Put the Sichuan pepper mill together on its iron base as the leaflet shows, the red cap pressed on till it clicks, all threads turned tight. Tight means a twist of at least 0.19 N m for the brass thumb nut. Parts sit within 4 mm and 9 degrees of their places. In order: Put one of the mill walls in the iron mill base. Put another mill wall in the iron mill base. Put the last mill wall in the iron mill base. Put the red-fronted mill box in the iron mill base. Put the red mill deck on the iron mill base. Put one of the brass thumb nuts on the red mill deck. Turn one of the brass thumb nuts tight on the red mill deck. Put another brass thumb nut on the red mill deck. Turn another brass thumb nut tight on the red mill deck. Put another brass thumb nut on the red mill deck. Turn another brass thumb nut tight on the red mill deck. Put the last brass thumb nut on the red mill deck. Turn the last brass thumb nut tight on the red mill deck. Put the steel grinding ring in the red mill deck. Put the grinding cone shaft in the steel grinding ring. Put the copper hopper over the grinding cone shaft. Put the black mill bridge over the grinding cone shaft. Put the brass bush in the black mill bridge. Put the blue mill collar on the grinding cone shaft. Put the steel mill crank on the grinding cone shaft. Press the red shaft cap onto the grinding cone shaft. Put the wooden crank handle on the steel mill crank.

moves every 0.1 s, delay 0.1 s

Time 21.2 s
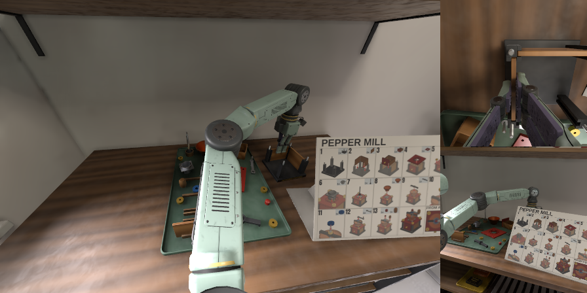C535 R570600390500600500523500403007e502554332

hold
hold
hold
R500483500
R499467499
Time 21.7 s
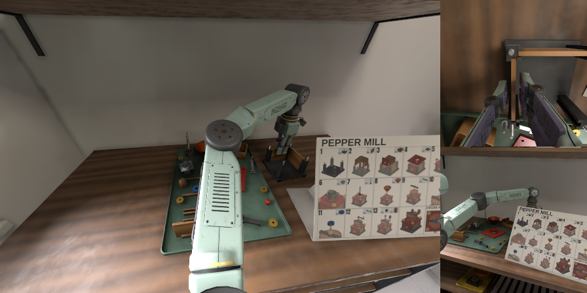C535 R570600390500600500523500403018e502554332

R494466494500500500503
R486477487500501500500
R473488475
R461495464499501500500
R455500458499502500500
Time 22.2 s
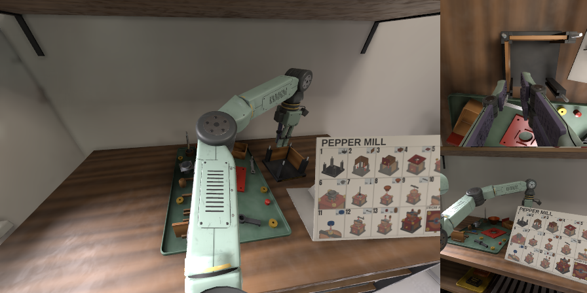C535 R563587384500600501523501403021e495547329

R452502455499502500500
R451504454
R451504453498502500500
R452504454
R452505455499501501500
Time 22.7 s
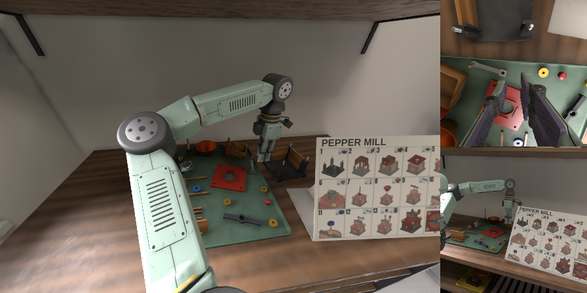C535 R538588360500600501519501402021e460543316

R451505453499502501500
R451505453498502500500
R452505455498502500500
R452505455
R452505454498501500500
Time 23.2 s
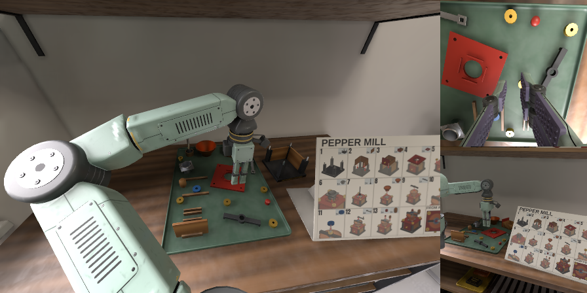C535 R512590335500600501516501401021e433548294

R452505454498502500500e466520442
R454504457e474510433
R457504460499501501500e482503427
R465503467499501501500e490501436
R476502477e497498452
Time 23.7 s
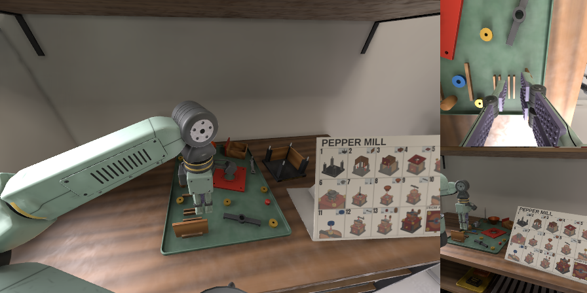C535 R487592311500600501514501401021e416555259

R487502488499501500500e501496472
R496501496e501498492
hold
hold
R500510500
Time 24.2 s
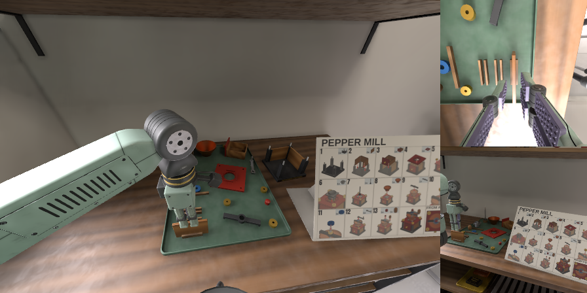C535 R480593305500600500512500401021e416555245

R501519499
R500520499
R500515500
R500509500
hold
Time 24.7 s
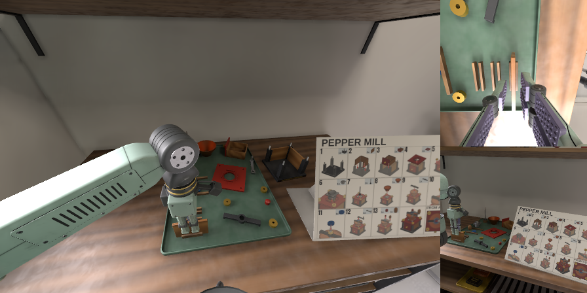C535 R480601305500600500512500401021e415559245

hold
hold
R500500500500500500479
hold
hold
hold
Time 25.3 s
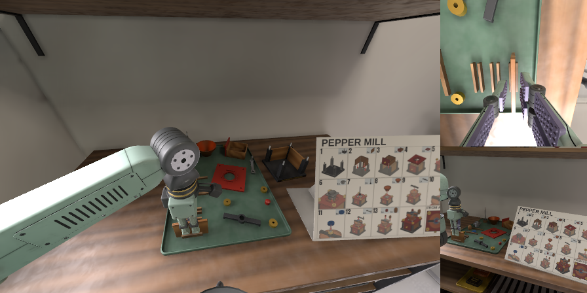C535 R480602305500600500512500401017e414559245

hold
hold
hold
hold
hold
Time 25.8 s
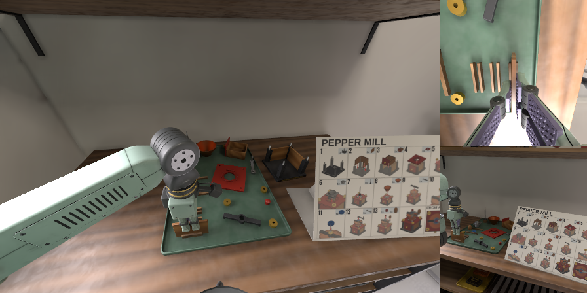C535 R480602305500600500512500401005e414559245

hold
hold
hold
Re503492497
Re506483491
Re509476487
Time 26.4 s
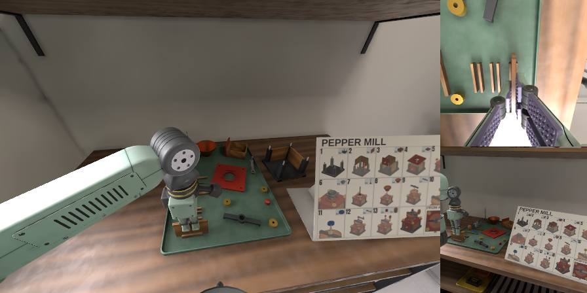C535 R480602305500600500512500401005e415559245

R500498500e510478488
R500489500e507485492
R501478501500499500500e503492502
R508476507500493500500e504489515
R517478515499487500500e505487531
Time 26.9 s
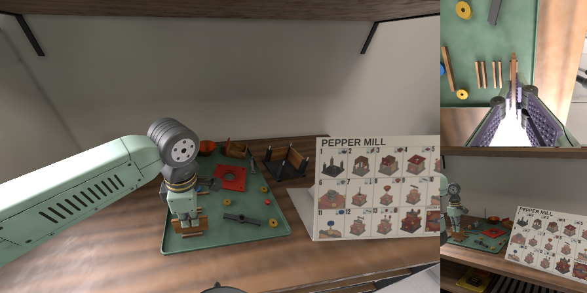C535 R481596305500600500514500401005e418550241

R530484527500480500500e506492556
R540489535500475500500e510498574
R546490540500473500500e520490574
R547490541501473500500e528489567
R549489542501471500500e532494566
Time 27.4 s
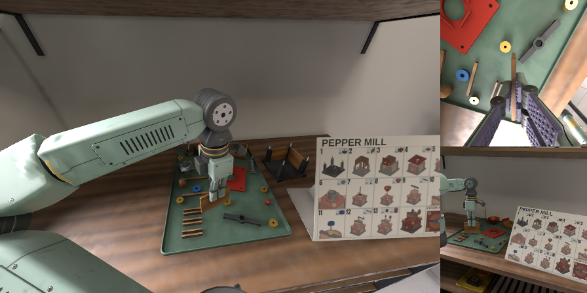C535 R500588322499600499554499416005e424544271

R548491542501472499500e535501562
R548490542501472499500e539503558
R547490541502472500500e543497548
R546491541502472500500e546497542
R548491542501472500500e549497538
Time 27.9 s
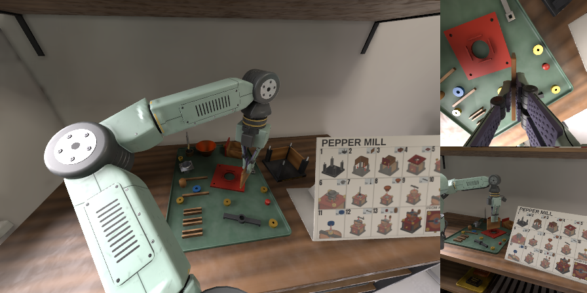C535 R526582345500600499589500455005e445542304

R547491542501472500500e551496532
R546490541502472500500e553500529
R545490540502473500500e554501524
R543492539502474500500
R534496531502480499500
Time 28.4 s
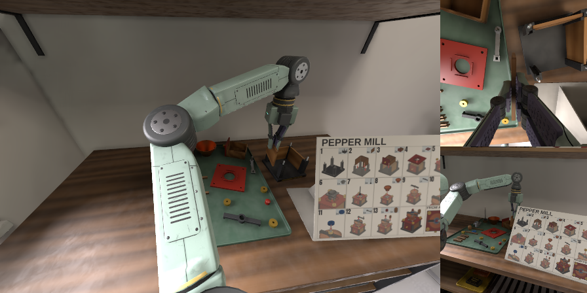C535 R551576366499600498600501505005e475541322

R524499522502485499500
R511501512501492500500
hold
hold
R499500501
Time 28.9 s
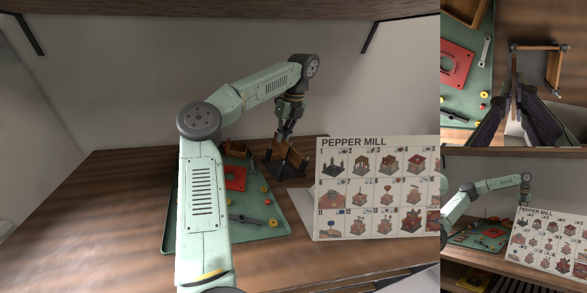C535 R560576374499600500597501523005e490541325

hold
hold
R500504500
R500508500
R499514501
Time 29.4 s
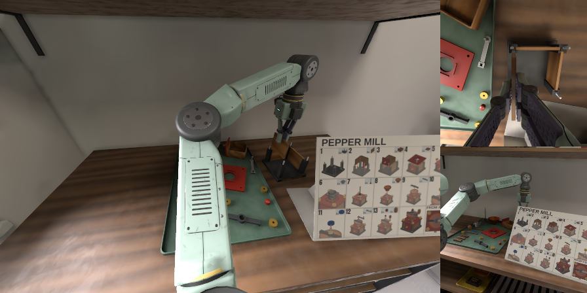C535 R560577375499600500597501523005e489541325

R499518501500499499500
R500523500
R500526500
R500526500
R500526500
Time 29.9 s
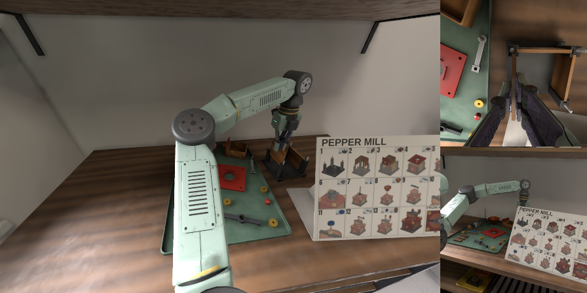C535 R560588375500600500597500524005e486545327

R500523500
R500519500
R500513500
R500508500
R500504500
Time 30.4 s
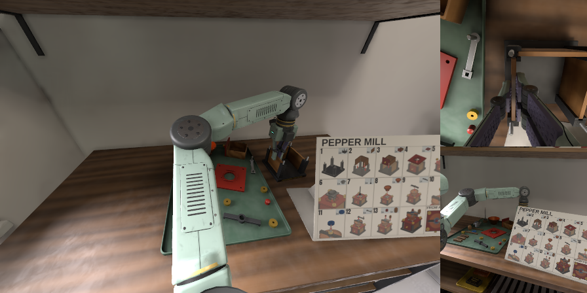C535 R560599375500600500597500524005e483550328

hold
hold
R500500500500500500512
hold
hold
hold
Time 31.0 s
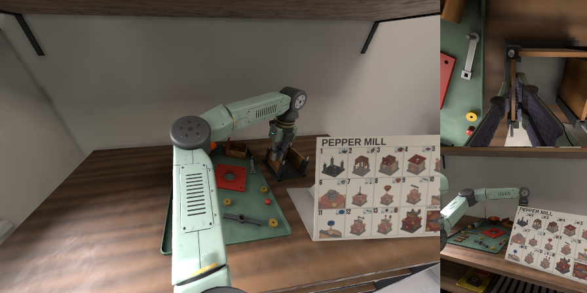C535 R560599375500600500597500524009e483550329

hold
hold
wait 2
R500484500
R499469501500504500506
R495467503499521500500
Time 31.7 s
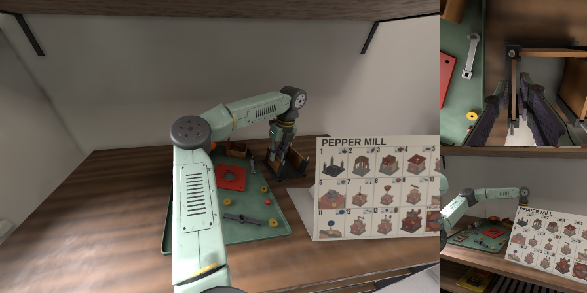C535 R560597375500600500597500524018e483549328

R489477507498538500500
R482487512497547501500
R478495514497549501500
R476499515497549502500
R475500516497550502500
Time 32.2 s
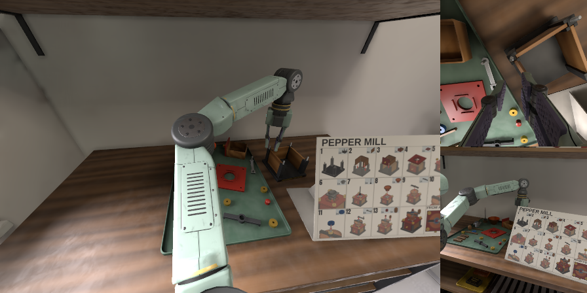C535 R553586379499600496591500459024e485549328

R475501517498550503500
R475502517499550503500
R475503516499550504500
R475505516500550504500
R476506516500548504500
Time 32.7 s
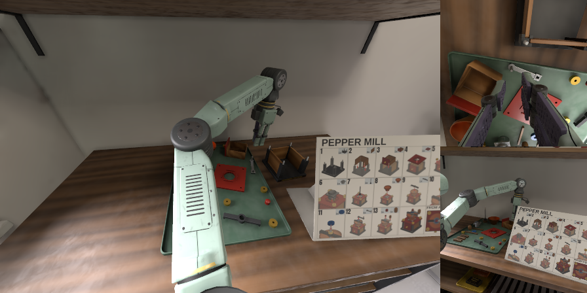C535 R539586388490599498520500402024e483552329

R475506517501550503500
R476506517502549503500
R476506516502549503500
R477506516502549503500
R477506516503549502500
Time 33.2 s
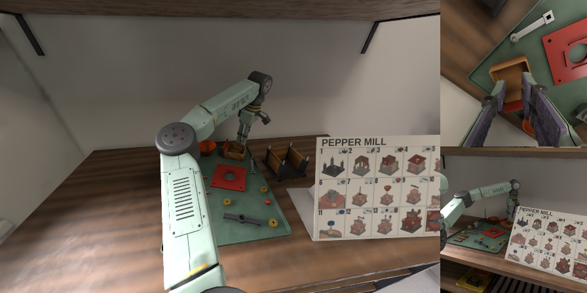C535 R526590397488599511434500424024e474554328

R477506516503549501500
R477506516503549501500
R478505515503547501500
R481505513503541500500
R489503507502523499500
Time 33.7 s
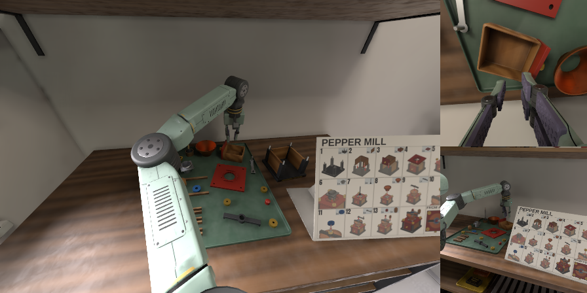C535 R513593406501597522400500506024e460560324

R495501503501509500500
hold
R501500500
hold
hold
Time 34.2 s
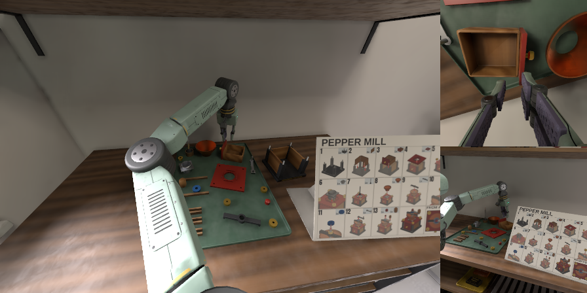C535 R511594408506597523404500527024e458562323

R500498500
R499496499
R495495493
R490495487
R487500484500501500500
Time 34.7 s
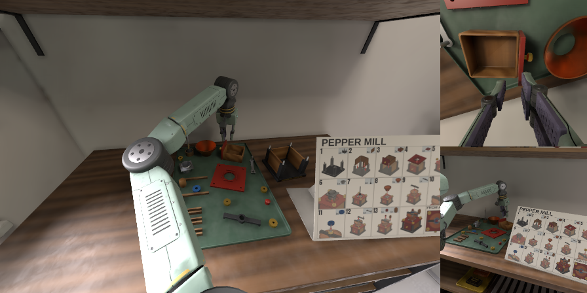C535 R509592406506597523404500527024e457561322

R488507485
R492507491
hold
hold
hold
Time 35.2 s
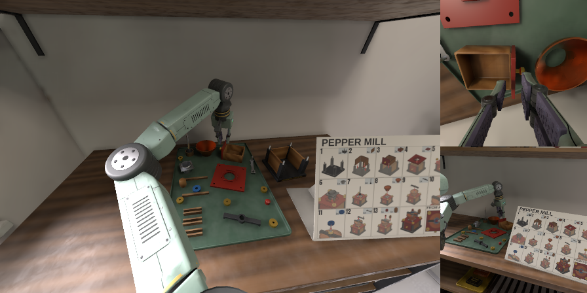C535 R505594401507597523404500527024e450563318

R500509500
R500517500
R500518501
R501514500e497512501
R501508500e498507500
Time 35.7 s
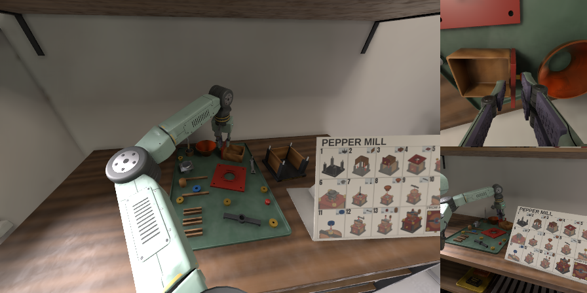C535 R505600401506597523404500527024e449565318

Re499501499
hold
hold
R500500500500500500476
hold
hold
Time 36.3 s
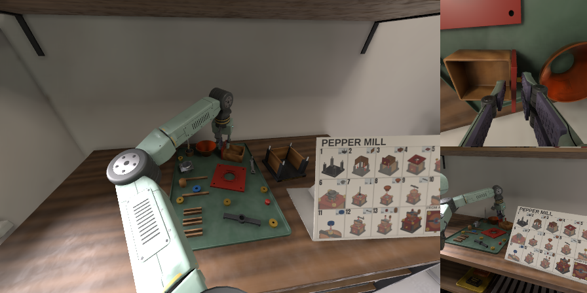C535 R505601401507597523404500527023e448567318

hold
hold
hold
hold
hold
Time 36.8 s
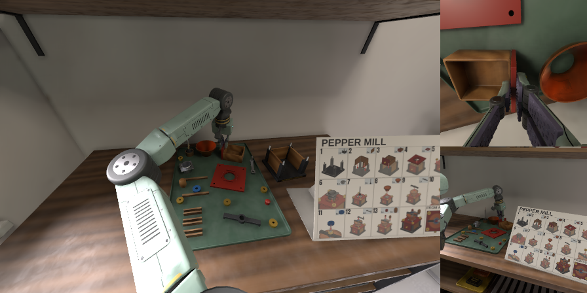C535 R505601401507597523404500527006e448567318

hold
hold
R500497500
R500491500e500493500
R500485500e499487500
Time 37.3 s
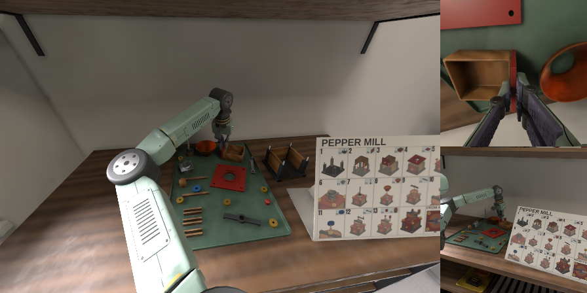C535 R505601401506597523404500527006e448567318

R500484499e499485500
R500491499e499491499
hold
hold
hold
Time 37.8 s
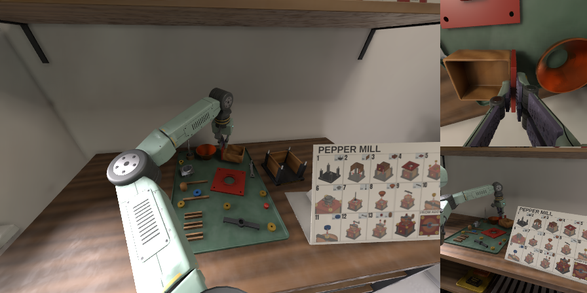C535 R505601401506597523404500527006e448568318

R501498500500499500500
R506490497500493500500
R513481493500484500500
R523469488500474500500
R531461484500466500500
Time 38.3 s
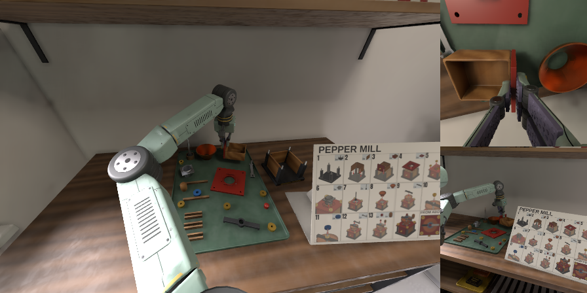C535 R508597399504597524401500516006e450564318

R536462482500463500500
R540468480500462500500
R544481477500462500500
R549492475500461499500
R554498473500459499500
